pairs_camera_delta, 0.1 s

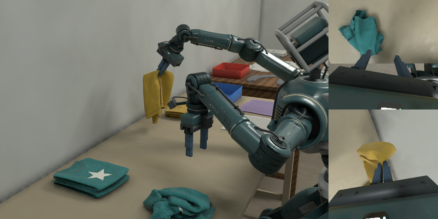R -20 -166 1819, -49 73 47, -69 -66 30, 4. L 100 121 1271, 0 95 30, 63 -23 74, 66. Base. Camera 676, 0 -95 -30

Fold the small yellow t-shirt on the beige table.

R: position x=-8 y=-1 z=+8 rotation rx=+3.1 ry=-3.2 rz=-0.5 grip=+2 | L: position x=+0 y=+0 z=+0 | base forward=+0 left=+0 turn_left=+0.0
